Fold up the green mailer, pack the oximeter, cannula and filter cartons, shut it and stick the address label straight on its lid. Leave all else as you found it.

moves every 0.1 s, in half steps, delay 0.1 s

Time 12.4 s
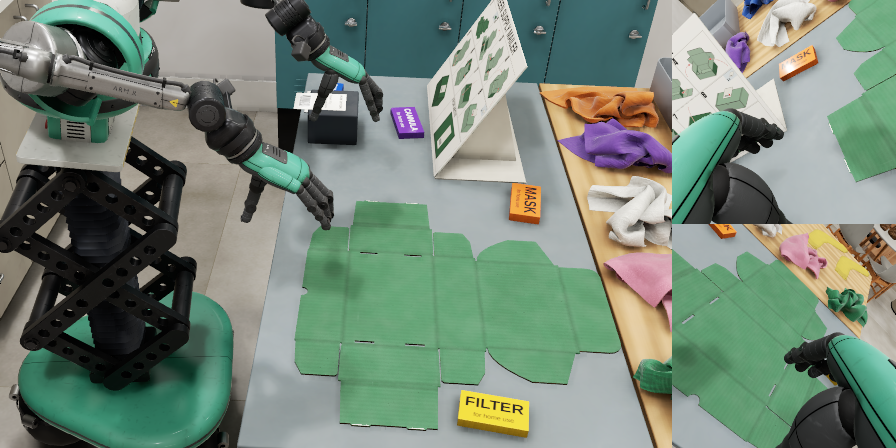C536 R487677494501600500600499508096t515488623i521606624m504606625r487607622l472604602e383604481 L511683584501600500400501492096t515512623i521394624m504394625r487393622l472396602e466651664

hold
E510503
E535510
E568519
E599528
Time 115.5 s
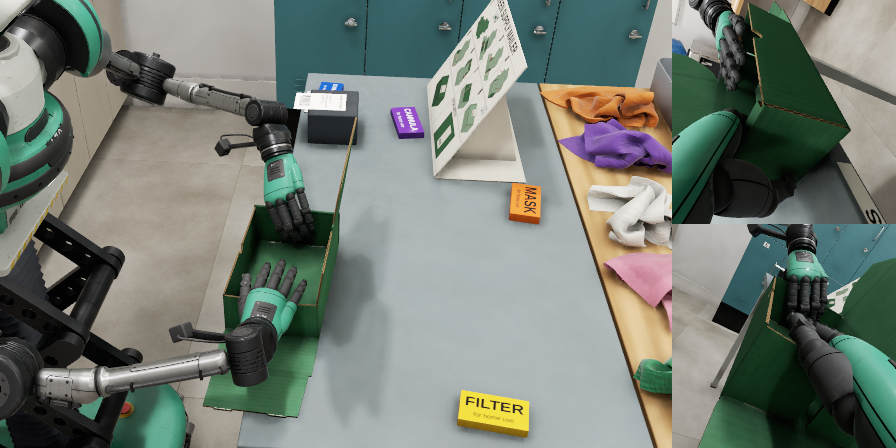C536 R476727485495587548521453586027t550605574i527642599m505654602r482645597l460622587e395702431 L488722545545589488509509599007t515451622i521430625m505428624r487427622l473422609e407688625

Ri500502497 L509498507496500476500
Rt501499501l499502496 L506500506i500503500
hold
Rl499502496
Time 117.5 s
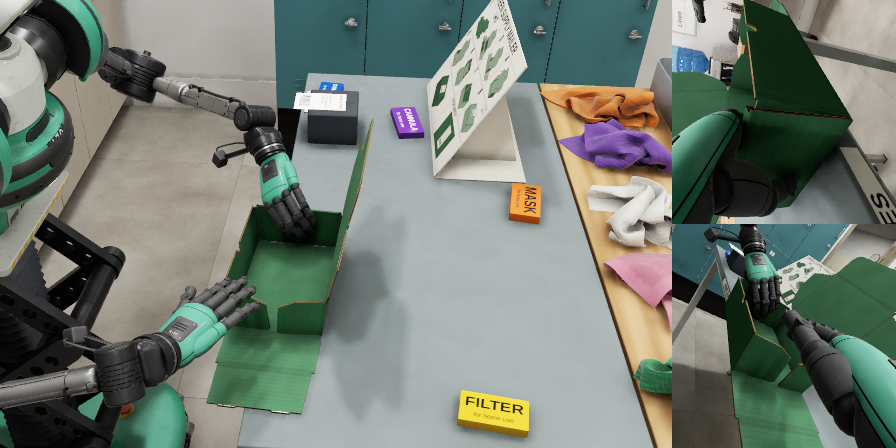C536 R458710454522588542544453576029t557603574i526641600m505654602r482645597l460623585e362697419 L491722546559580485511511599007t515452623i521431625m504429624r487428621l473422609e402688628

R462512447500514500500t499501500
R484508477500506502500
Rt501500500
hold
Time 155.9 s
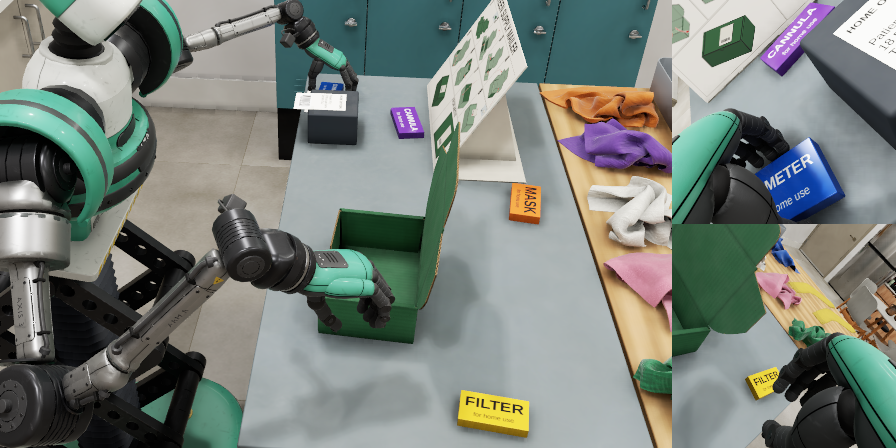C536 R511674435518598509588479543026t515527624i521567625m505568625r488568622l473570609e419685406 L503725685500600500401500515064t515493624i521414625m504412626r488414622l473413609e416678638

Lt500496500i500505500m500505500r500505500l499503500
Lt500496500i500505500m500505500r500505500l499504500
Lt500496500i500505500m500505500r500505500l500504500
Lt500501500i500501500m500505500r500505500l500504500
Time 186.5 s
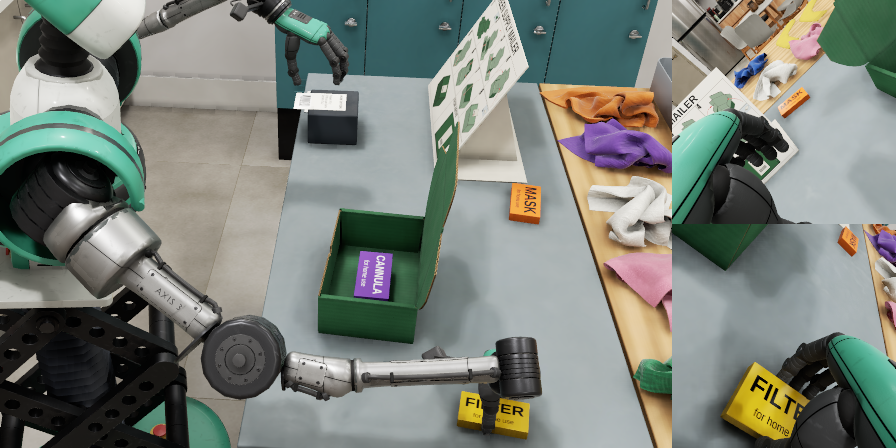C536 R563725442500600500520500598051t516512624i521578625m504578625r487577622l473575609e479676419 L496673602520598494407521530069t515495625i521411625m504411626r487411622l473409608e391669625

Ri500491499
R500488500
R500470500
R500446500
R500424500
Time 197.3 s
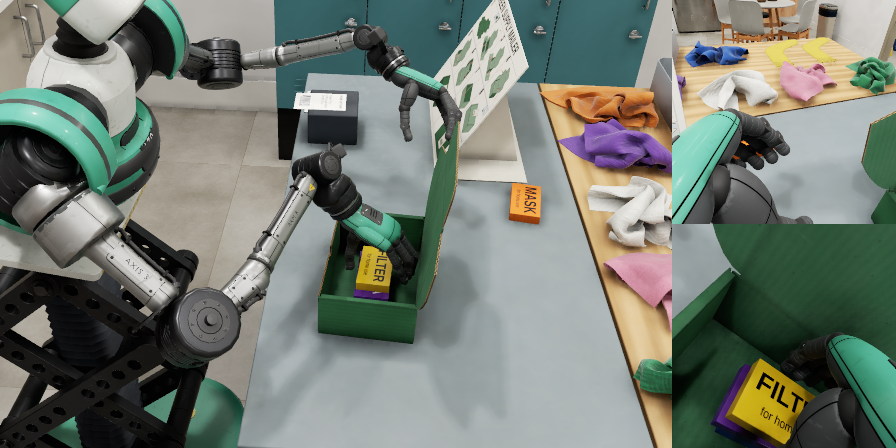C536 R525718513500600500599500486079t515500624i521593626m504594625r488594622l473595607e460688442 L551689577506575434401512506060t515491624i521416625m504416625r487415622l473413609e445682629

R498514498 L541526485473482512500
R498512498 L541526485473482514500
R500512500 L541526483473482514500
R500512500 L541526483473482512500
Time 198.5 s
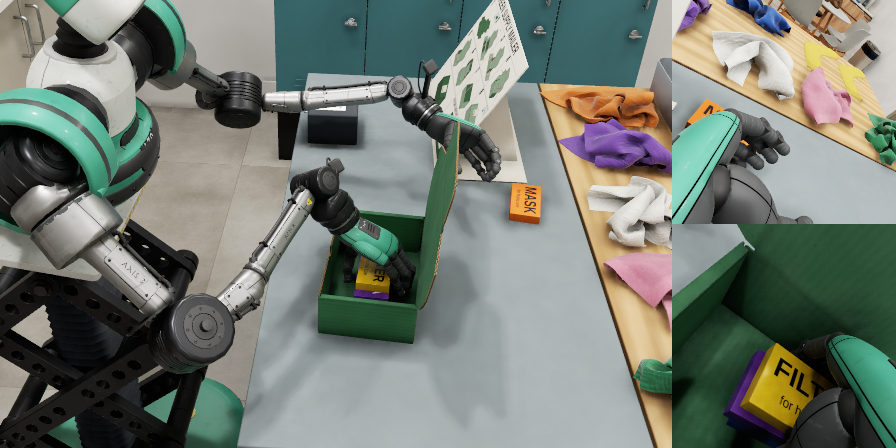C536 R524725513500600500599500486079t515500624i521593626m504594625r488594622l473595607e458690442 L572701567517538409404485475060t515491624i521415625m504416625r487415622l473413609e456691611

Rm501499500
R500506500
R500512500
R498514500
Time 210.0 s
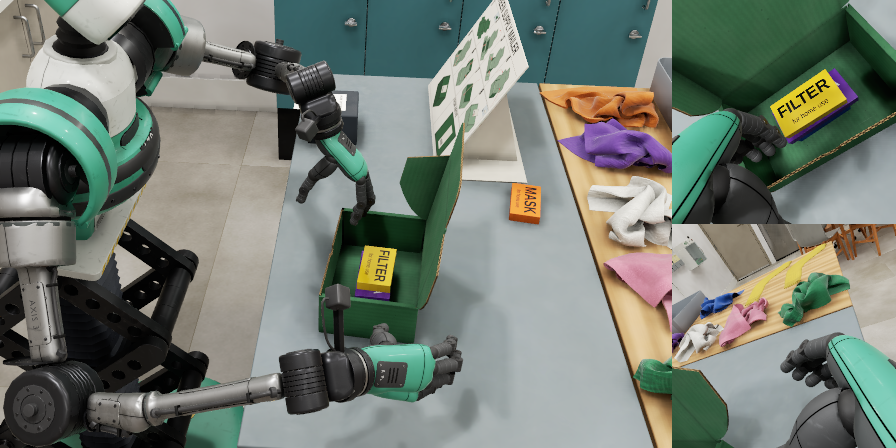C536 R535693444524542587596501473079t515500624i521593626m504594626r488594622l473595607e418697417 L505696524471596501405471512081t515502625i521405625m504405626r487404622l472404607e475671607

R506500500 L568506426498502470500
R500500502500502500500 L560504445496500474500
L532502473
hold
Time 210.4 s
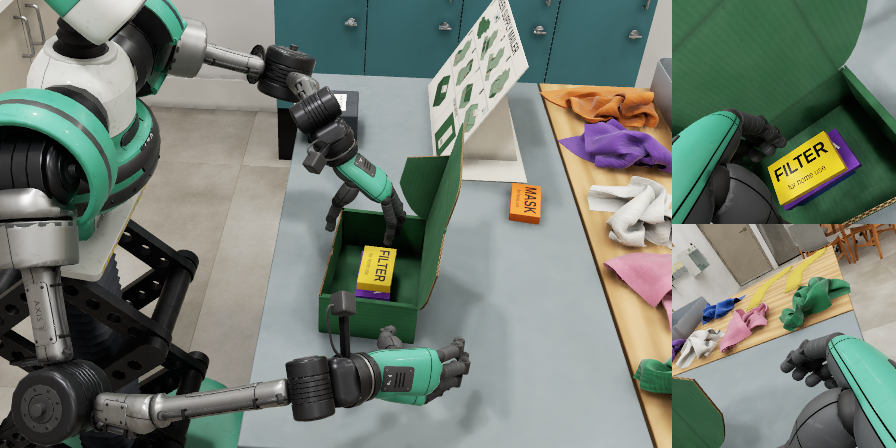C536 R537693444525541588596500473079t515500624i521593626m504594626r488594622l473595607e420697418 L518697510489599502402488513081t515502625i521405625m504405626r487404622l472404607e482668594

hold
hold
hold
hold
L498498500
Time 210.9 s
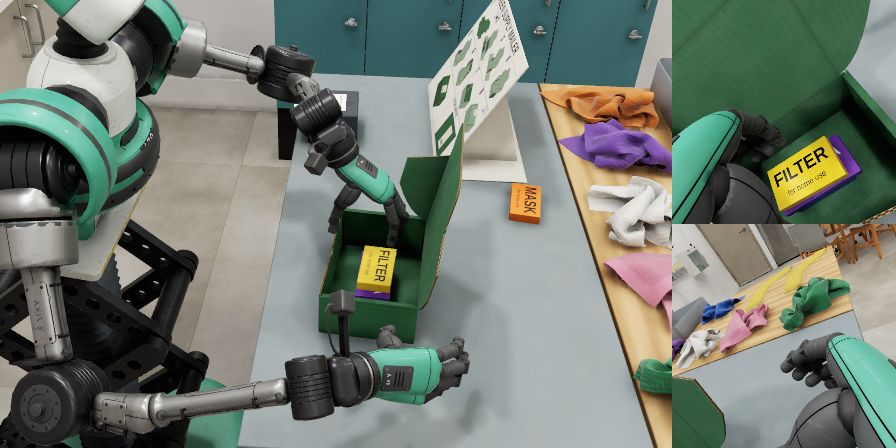C536 R537693444525541588596500472079t515500624i521593626m504594626r488594622l473595607e420697418 L518697510489599501401489513081t515502625i521405625m504405626r487404622l472404607e482668594

hold
hold
hold
R514506499502506504500t500505500i500496500m500495500r500496500l500498501 L520508498499502488500
R530512500502512506500m500490500l500492502 L536522497496504478500
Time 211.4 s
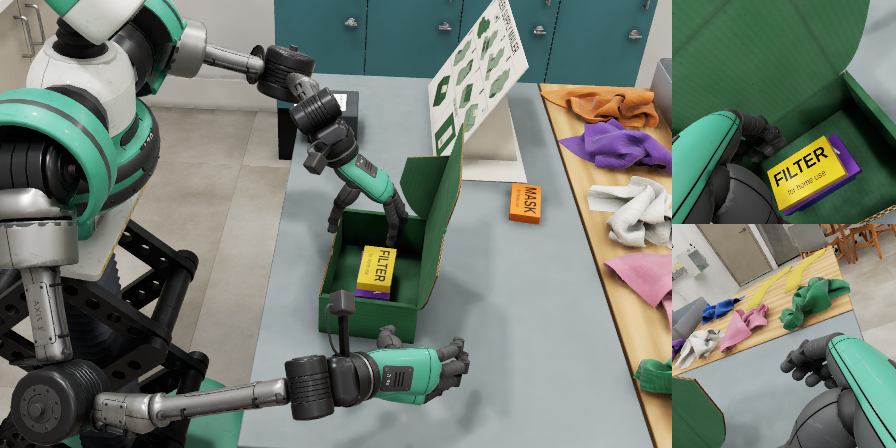C536 R537693444525541588596500472079t515500624i521593626m504594626r488594622l473595607e420697418 L518697510489599501401489513081t515502625i521405625m504405626r487404622l472404607e482668594

R536514501505514508500t500505500i500496500m500496500r500496500 L530550498497502482500
R534514503505514508500t499505500i500496500m500495500r500495500l500497501 L512572499
R534514501505514508500t499505500i500496500l500499500 L502578500
R534516501505514508500t499500500i500501500m500500499r500496500 L498568500e488520505
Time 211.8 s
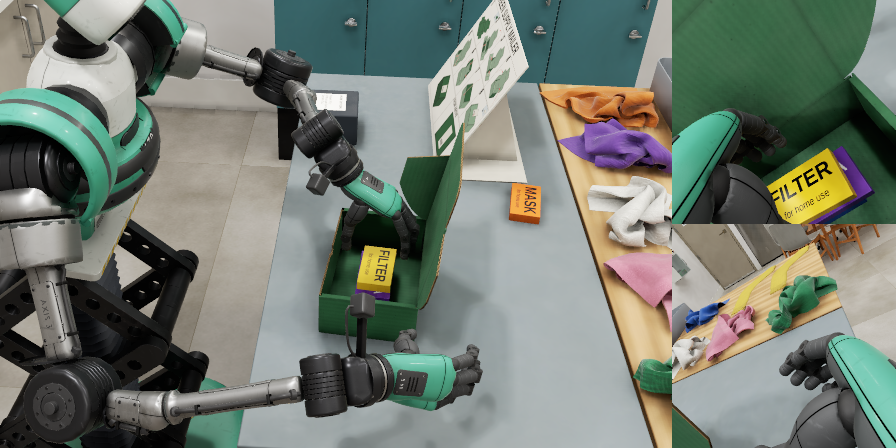C536 R544696444531540587593506464068t515506624i521589626m504587626r488589622l473588609e424697420 L524706510500600500401500515081t515502625i521405625m504405626r487404622l472404607e479672596

R534514501505516508500t501510500i500495500m500497499l500498500 L498558500
R534516501505516508500t500501500i500498500m500499500 L500552500
R534514501505514508500t501508500i500496500m500497500 L500546500
R532514501503512508500t500497500i501500500m500501500 L500538500
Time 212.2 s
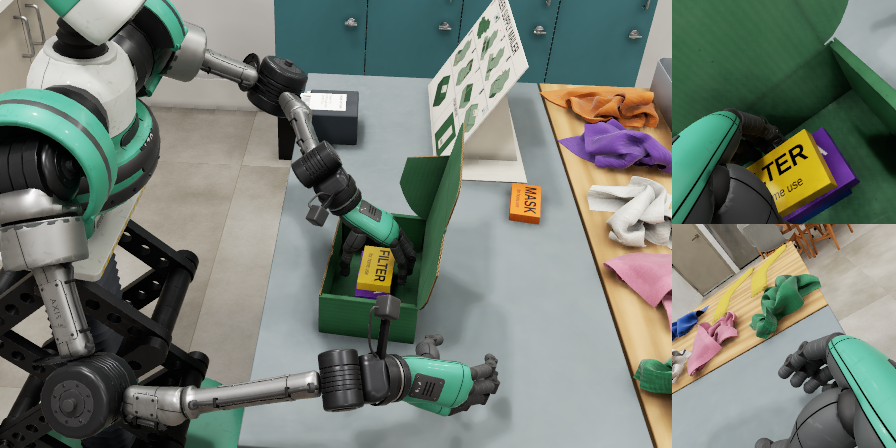C536 R551699444538538584588513455057t515512624i521585626m504584625r488585622l473587609e429698422 L524720510500600500401500515081t515502625i521405625m504405626r487404622l472404607e477677596

R520506500502508504500i501500500 L498522500
Ri500501500m500501500
R500500500500502500500i499500500 L498500500
hold
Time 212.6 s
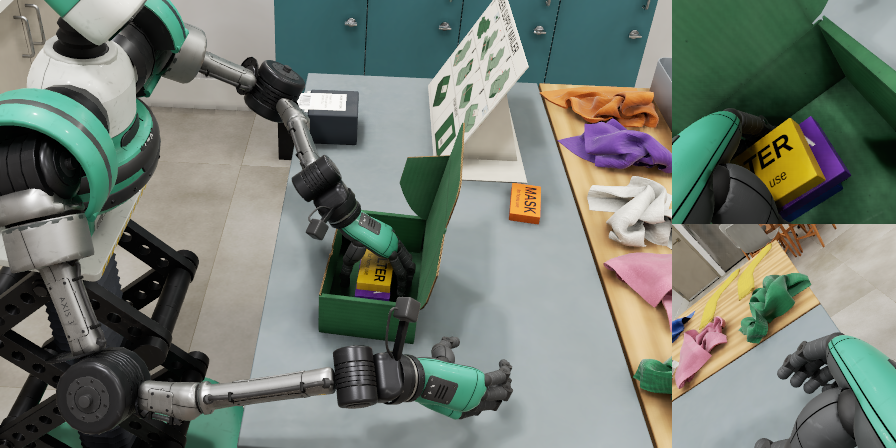C536 R556701444541538583585517450060t515510624i522584626m504585625r488585622l473587609e432698424 L524725510500600500401500515081t515502625i521405625m504405625r487404622l472404607e476679596

hold
L500502500
L500506500
L500512500m500501500
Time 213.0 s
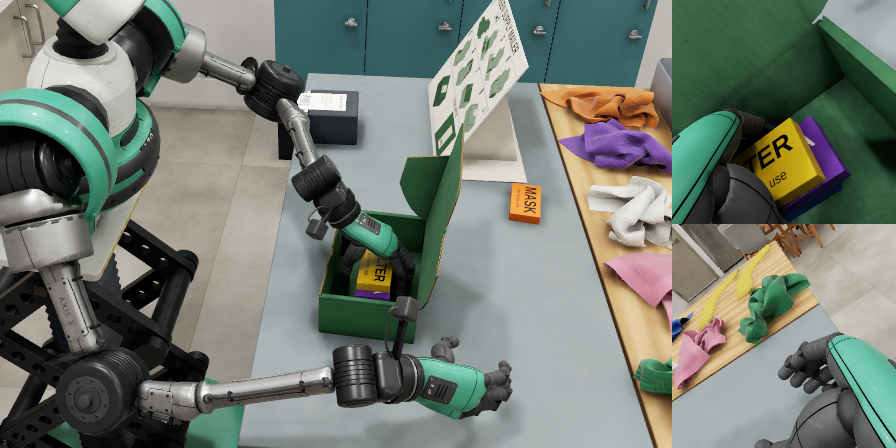C536 R556702445541538583585517450060t515510624i521584626m504585625r488585622l473587609e432698424 L524725510500600500401500515081t515502625i521405625m504405625r487404622l472404607e476679596

L498514500
L498516500
L498518500
L498520500m501500501
Lt501499500m501499501
hold
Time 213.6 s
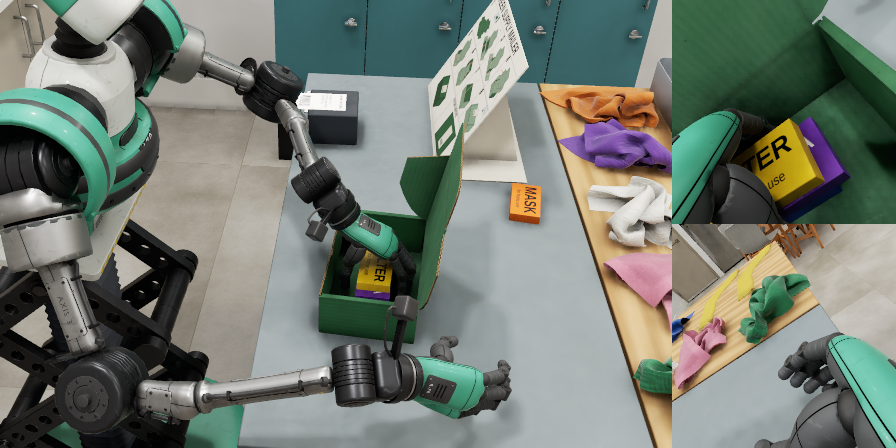C536 R556701445541538583585517450060t515510624i521584626m504585625r488585622l473587609e432698424 L524725510501600500401501515082t514502624i521405625m503406624r487404622l472404607e476679596

Lt501498500
hold
R502500504 Lm501498502
R500504526500504500500 L498522502
R498510552500508500500
R497514566500512498500 Lt502497501
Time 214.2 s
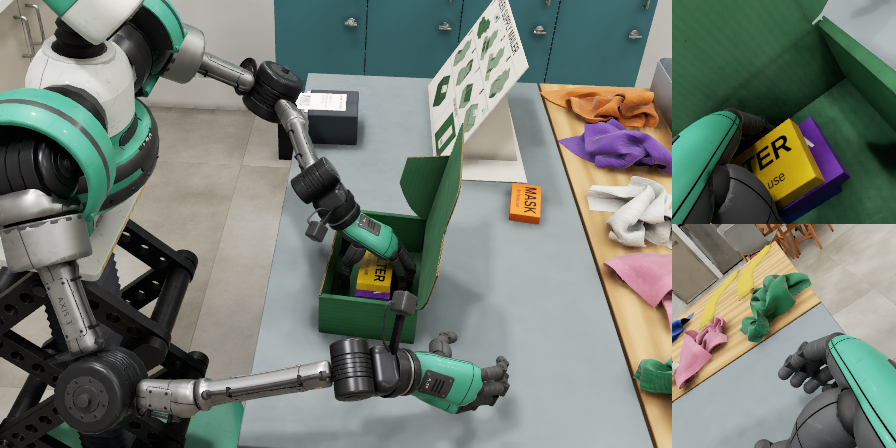C536 R555702448543538582584517448060t515510624i521584626m504585625r488585622l473587609e431699425 L524725510502600500401502515082t514503624i521405625m504406625r487404622l472404607e475679596

R497514566502512498500 Lm502497502
R495510559502510498500 Lt502496501
R488508549500508496500
R474500532499506492500
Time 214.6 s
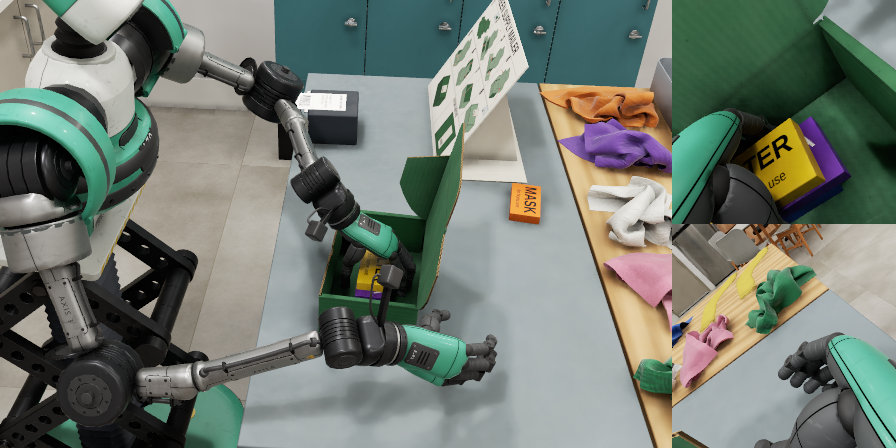C536 R554704461550537578580515442060t515510624i521584626m504585625r488585622l473587609e428704432 L524725510502600500401502515082t515502624i521405625m504406625r487404622l472404607e475679596

R465494515499504490500 Lm501496502
R460492507499502490500
R458492507499504488500 Lt501496500
R461492509499506484500t500498500 Lt501495500
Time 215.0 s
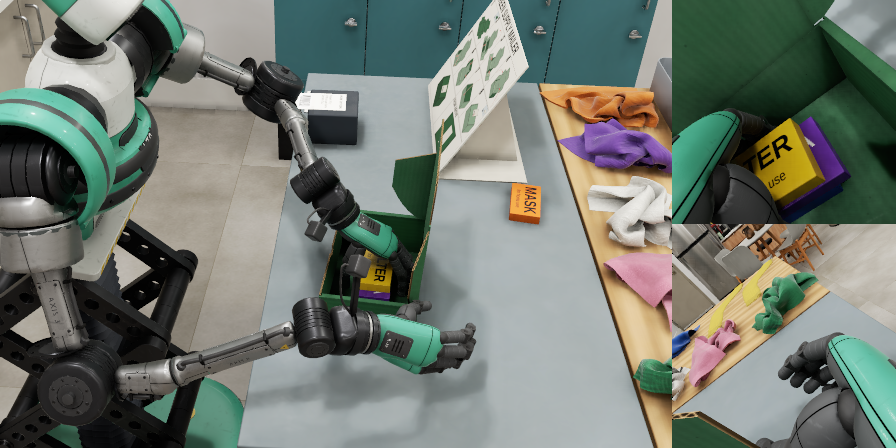C536 R546703465555534576579509439058t515511625i521584626m504585625r488585622l473587609e420708436 L524725510502600500401502515082t515502624i521405625m504406625r487404622l472404607e475679596

R463492511496508480500t500496500 L496522500m501495502
R467494513496508478500
R473494516496506480500t500495500
R487492519497494492500 Lt502496501
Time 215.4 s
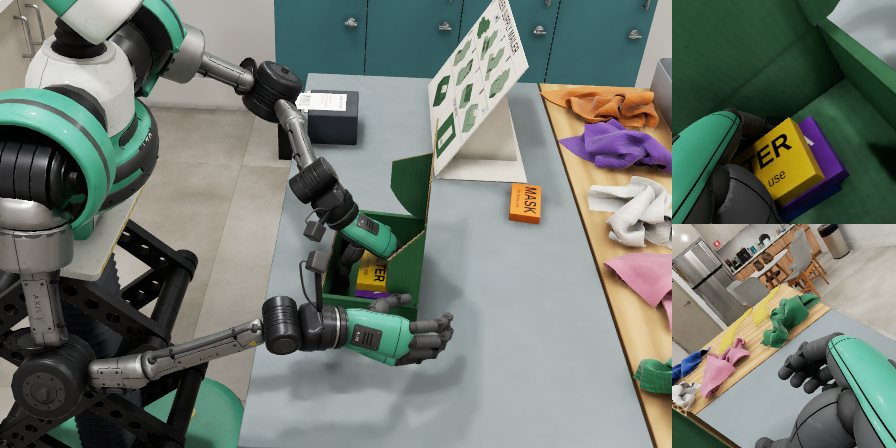C536 R538700467564527572575496434058t515511625i521584626m504585625r488585622l473587609e409711442 L524725510503600500401503515081t515501624i521405625m504405626r487404622l472404607e475679596

R500492522498482506500t500494499 Lt502496501
R508492519497474514500 Lm501496501
R510490521497470518500t502492499 Lt502496501
R512486521500468520500t503492500 Lm502496501
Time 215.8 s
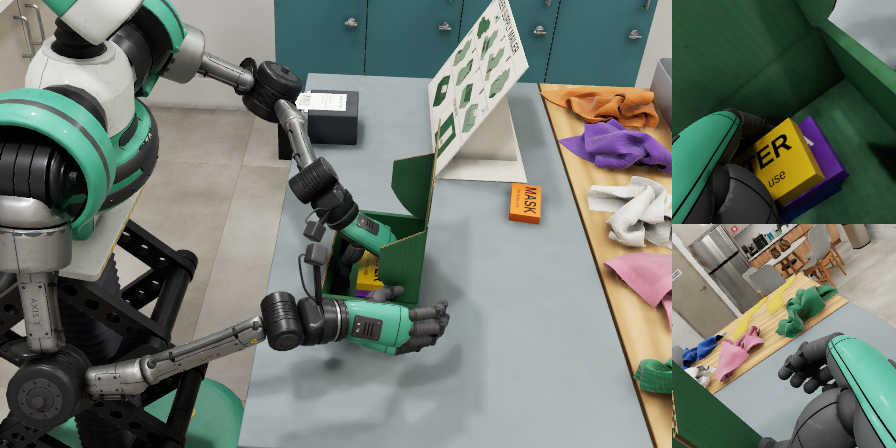C536 R537698471553531579583498445057t513512624i521584626m504585625r488585622l473587609e410709435 L524725510503600500401503515081t514501624i521405625m504405626r487404622l472404607e475679596

R510484521502468520500t504492500
R512484519504470520500
R512482521503472518500t504495501
R514476525503476512500t503497501 Lm502496500
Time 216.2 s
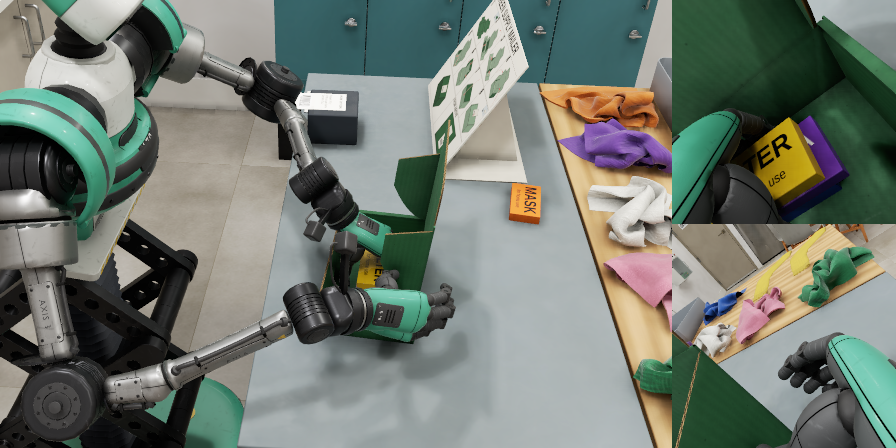C536 R538695476529536589593511465064t514506624i521584626m504585625r488585622l473587609e421700422 L524725510502600500401502515081t515501624i521405625m504405626r487404622l472404607e475679596

R514474529503480508500t503499501
R516474531503484508500t502502500 Lt503496501
R516474529502486506500t502503500 L500522500
R512484519502490504500t502504500
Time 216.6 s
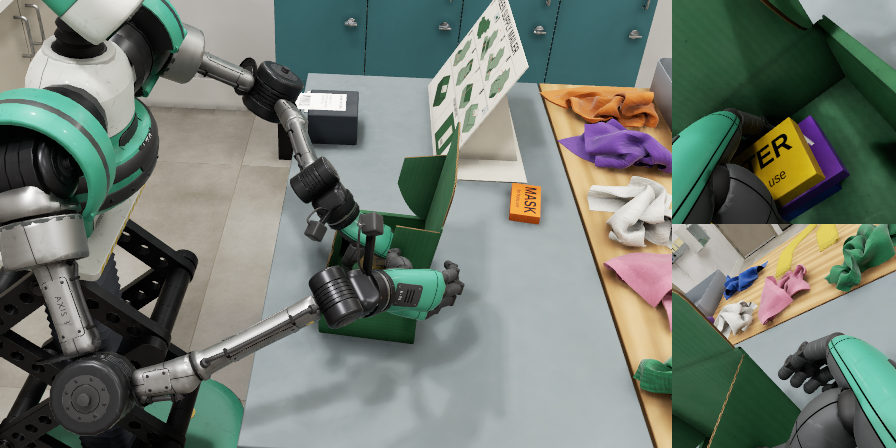C536 R540689482514535593596517479065t516504624i521584626m504585625r488585622l473587609e431696421 L524725510501600500401501514081t515501625i521405625m504405625r487404622l472404607e475679596

Rt502504500 Lt502497501
R504502500t501504500
Rt501504500 Lm501496502
Lt502497500
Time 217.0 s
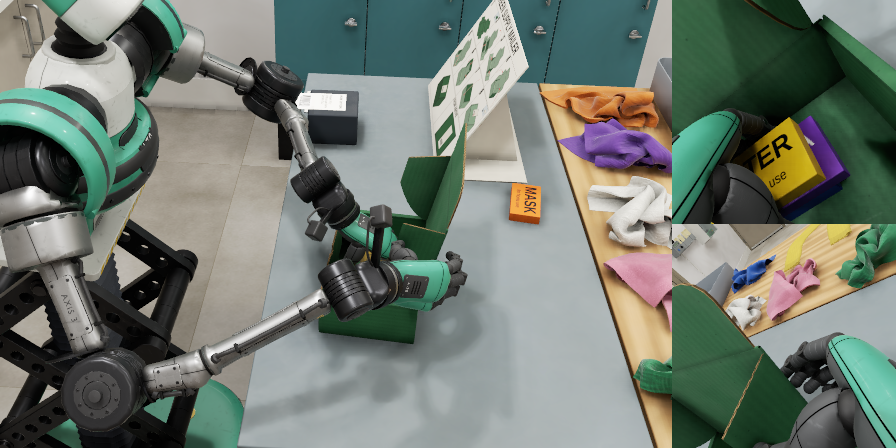C536 R540687484510534593597518483062t516507624i521584626m504585625r488585622l473587609e434696422 L524725510501600500401501515081t515501625i521405625m504405625r487404622l472404607e476679596

Rt501503500 Lt501497500i500502500m500500501
R506504500t500503500 Lt500492501i500505501m500503501
R508506497 Lt501486501i500508501m500504500
R508504499 Lt501490501i500504500m500503500
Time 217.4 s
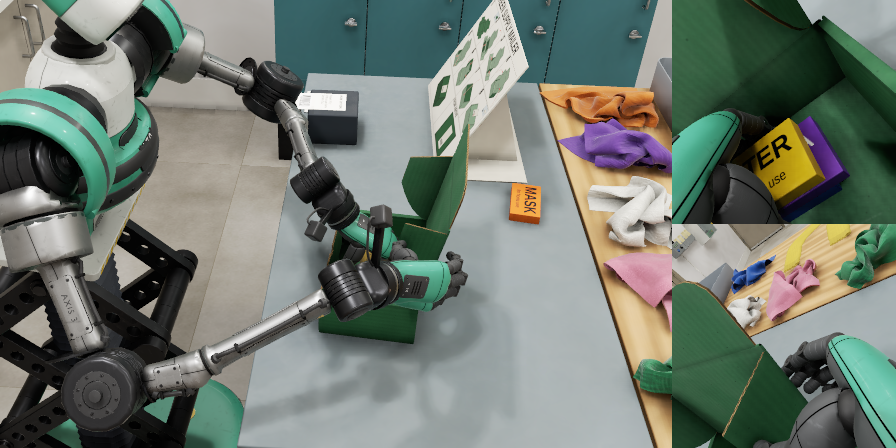C536 R541688484510534593597518483061t516509624i521584626m504585625r488585622l473587609e434696422 L524725510502600500401502515079t514501625i521408626m504405625r487404622l472404607e475679596

Rt499503501 Lt501491501
Lt501494501i500501500m501502501
Lt501495500i500499500m501501501
Lt501497500
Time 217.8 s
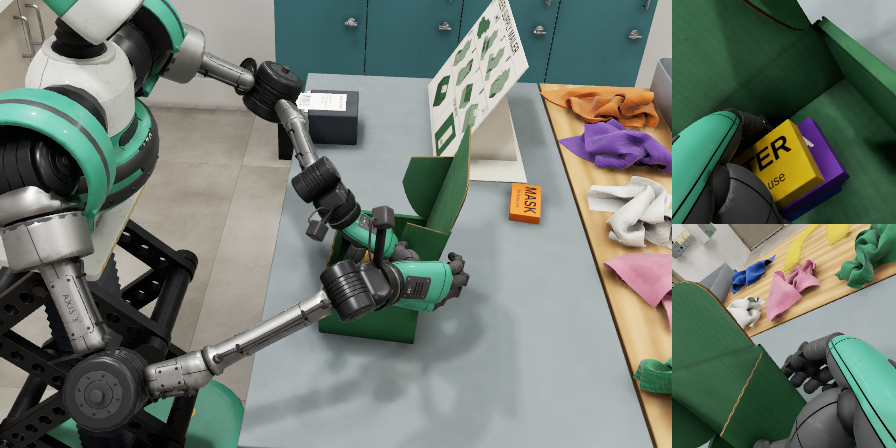C536 R541688484510534593597518483060t516509625i521584626m504585625r488585622l473587609e434696423 L524725510501600500401501515077t514500625i520409626m503406624r487404622l472404607e476679596

Rt499503499i500497500m500496500r500496500l500495500 Lt501498500i501498500m501500501
R508502503500500502500t499502499i500496500m500495500r500495500l500494500 Lt501499500
R513500507t499503499i500496500m500495500r500495500
R515498509500498504500t500505500i500495500m500495500r500495500l499495500 Lt501500500i500498500
R515498509t500505500i500495500m500495500r500495500l499494500
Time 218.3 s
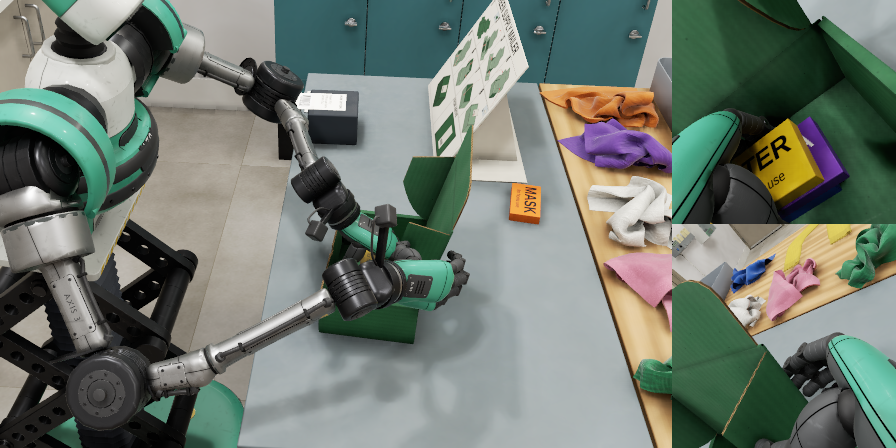C536 R542687485510534593597519483055t515510624i521581626m504580625r488581622l473581609e436695423 L524725510501600500401501515078t514500624i521408626m504406625r487404622l472404607e476679596

R513498509502500502500t501500500i500495500m500495500r500495500l500494500
R513500507502500502500i501495500m500495500r500495500l500494500
R513498507t501498500i501494500m500495500r500495500l500494500
R513496509500498504500i500494500m500495500r500495500l500495500
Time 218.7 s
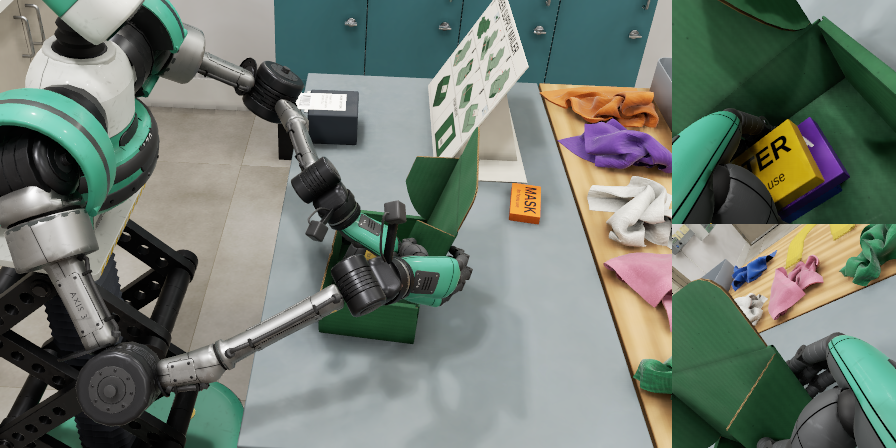C536 R544687486508534594597521484049t514511624i521575626m504574625r488575622l473574609e438695425 L524725510501600500401501515079t514500624i521407626m504406624r487404622l472404607e476679596

R511498509502498504500i500494500m500495500r500495500l500495500
R511496507i500494500m500495500r500495500l500495500
R510496505502502500500i500494500m500495500r500495500l500495500
R512496505504502500500i500494500m500495500r500494500l500495500
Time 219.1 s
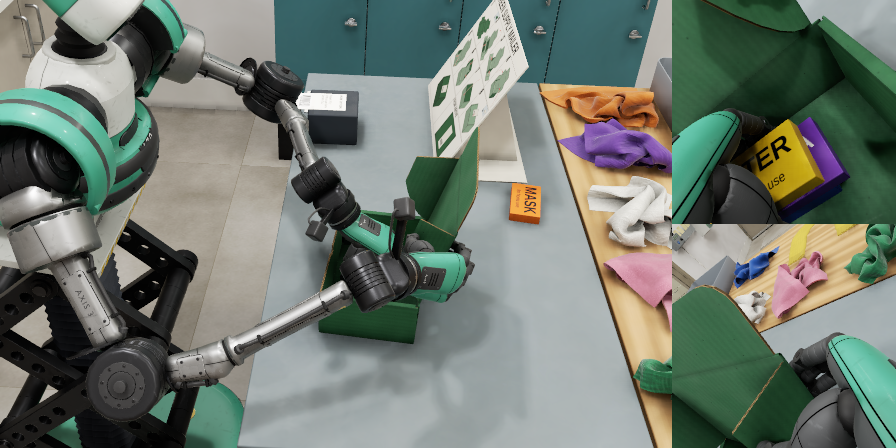C536 R546686488506533594596522486044t513509624i521568626m504568625r488569622l472568609e441694426 L524725510501600500401501515079t514500624i521406626m504406624r487404622l472404607e476679596

R510496505i500494500m500495500r500494500l500495500
R510496503504500502500i500494500m500495500r500494500l500495500
R510496503504502502500i500494500m500495500r500494500l500495500
R510496503504502500500i500493499m500495500r500494500l500495500
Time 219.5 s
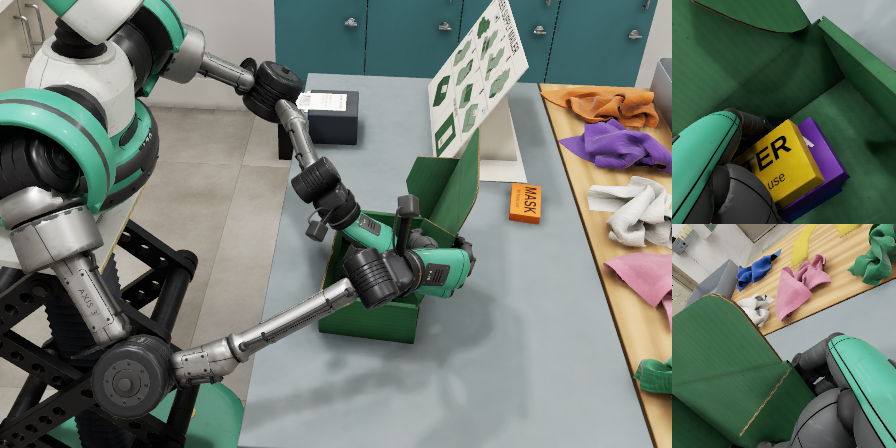C536 R547685489507530595596523486038t513509624i521561626m504562625r488562622l472562609e442694427 L524725510501600500401501515079t514500624i521406626m504406624r487404622l472404607e476679596

R510494505504502500500i500498499m500495500r500494500l500495500
R510494505504500500500m500495500r500494500l500495500
R508496503504500500500i500501500m500495500r500494500l500496500
R508498503504502500500m500495500
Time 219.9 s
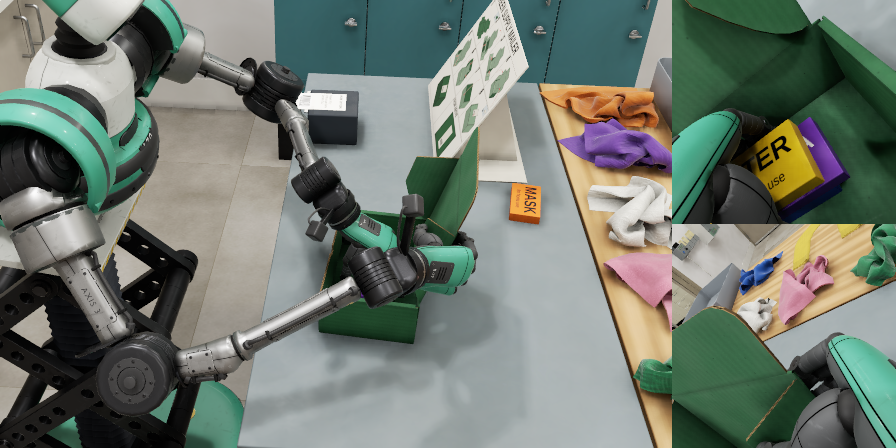C536 R549683490508527596596523486033t513509624i521557625m504556625r488555622l472556609e444694428 L524725510501600500401501515079t514500624i521406626m504406624r487404622l472404607e476679596

Rt502519499i499495499m500498499r500498499
Rt504537493i499486494m500494496r500497498
Rt506549484i499479489m501491493r500496498
Rt504538485i499481490m501488492r501495497
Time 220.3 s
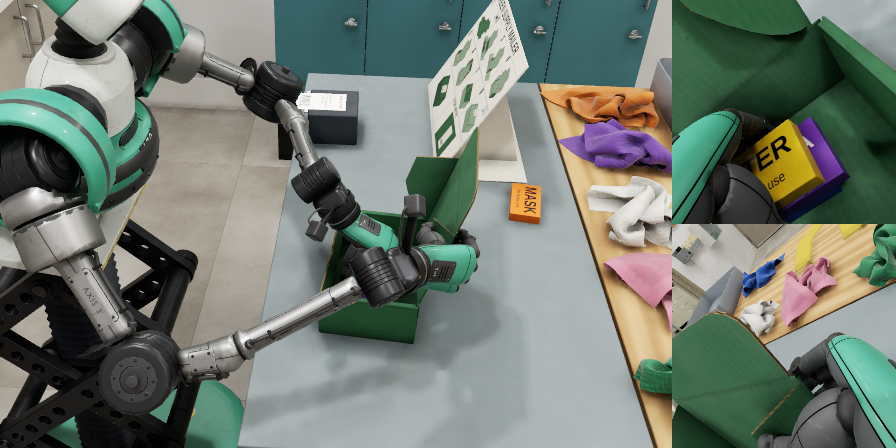C536 R550683491508526596596523486016t515522624i521553624m504552625r488551622l472553609e444695429 L524725510501600500401501515079t514500624i521406626m504406624r487404622l472404607e476679596

Rt503533485i499476488m501487495r501495498l500498500
Ri499475488m500486495l500496500
Rt503534484i498474487m500485494l500496500
Rm501486493
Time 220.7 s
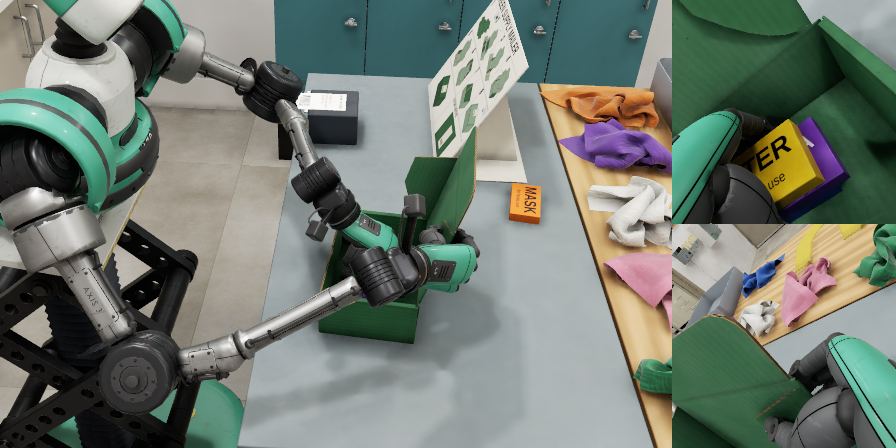C536 R550683491509526596596523485004t515530623i520549624m505549624r488549621l472552609e444695429 L524725510501600500401501515079t514500624i521406626m504406624r487404622l472404607e476679596

Rt504537483
hold
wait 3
R502502500
R500502502t503538482i497478487
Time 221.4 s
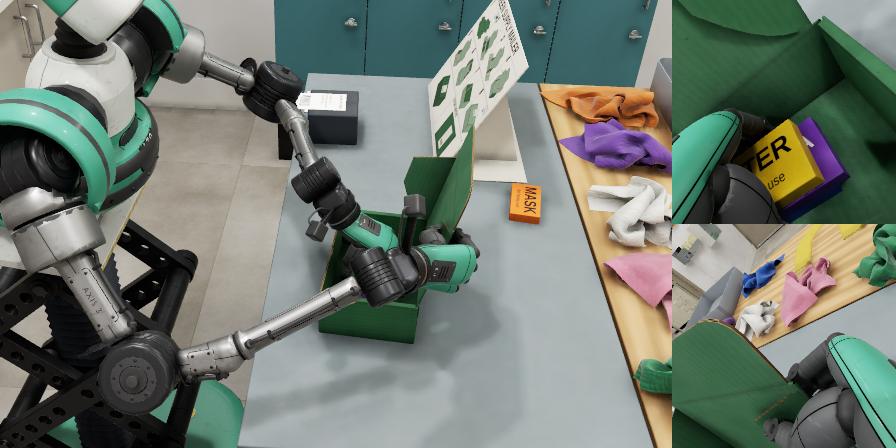C536 R550683490509526596596523485003t515529623i521547624m504547625r488548620l473549609e444695429 L524725510501600500401501515079t514500624i521406626m504406624r487404622l472404607e476679596

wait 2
Rm502487491
hold
R498500500500500496500
R492498501499500490500
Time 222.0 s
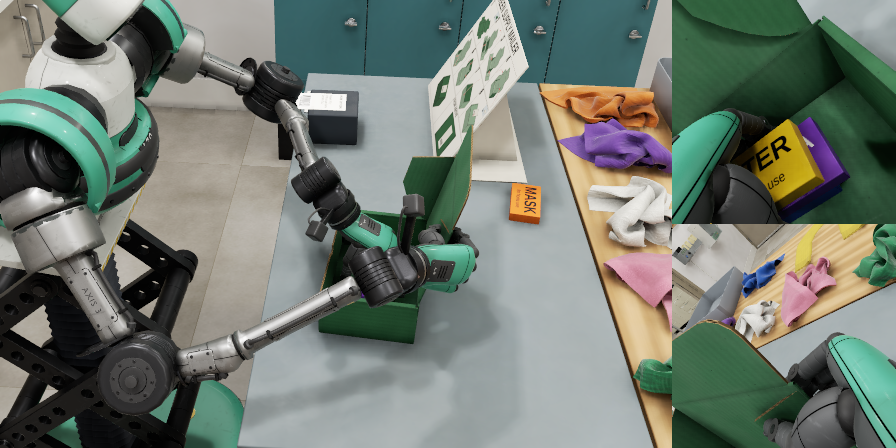C536 R549682490509526596596522485003t515529623i521547624m504547624r488548620l473549609e444695429 L524725510501600500401501515079t514500624i521406626m504406624r487404622l472404607e476679596

R488498501499500488500
R488498501499500488500
R492498501499500490500
Rt502538482i497478487m502486491
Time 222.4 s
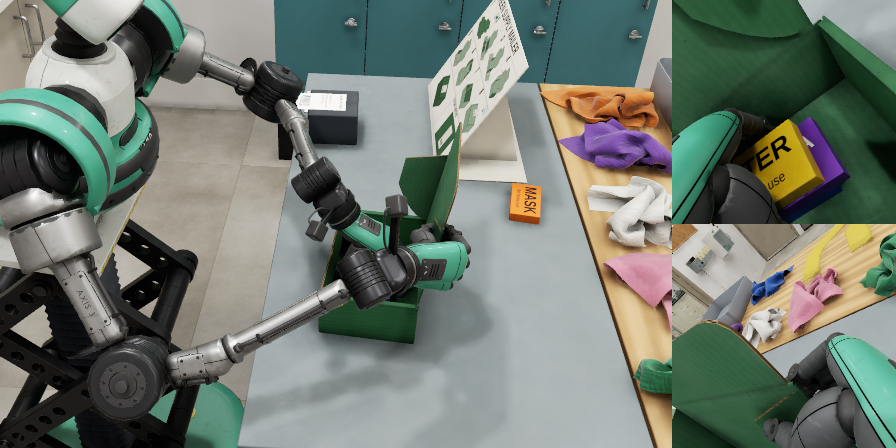C536 R547682491511525596598514485003t515529623i521547624m503547624r488548620l473549609e440697429 L524725510501600500401501515079t514501624i521406626m504406624r487404622l472404607e476679596

hold
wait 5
R504502498
R504508498
R502512498m501485490
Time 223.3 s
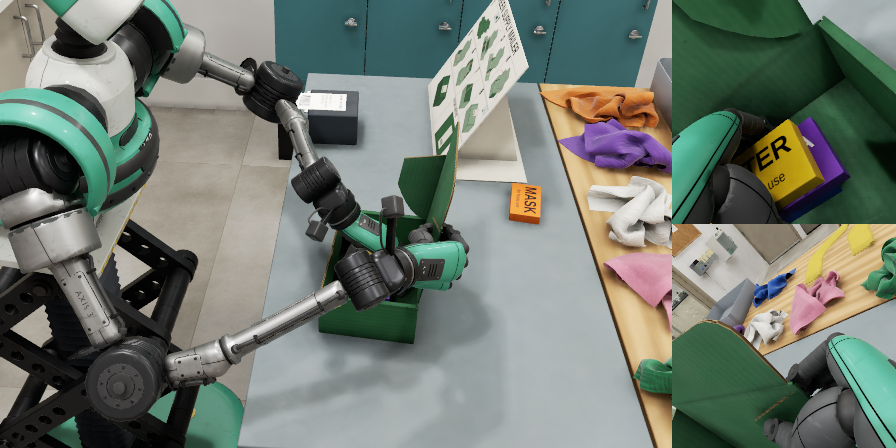C536 R547682491511525596598513485003t515529623i521547624m504547624r488548620l473549609e439697429 L524725510501600500401501515079t514500624i521406626m504406624r487404622l472404607e476679596

R502518498
R502520498498500502500t501537483r500498499
R502522498
hold
L498524502
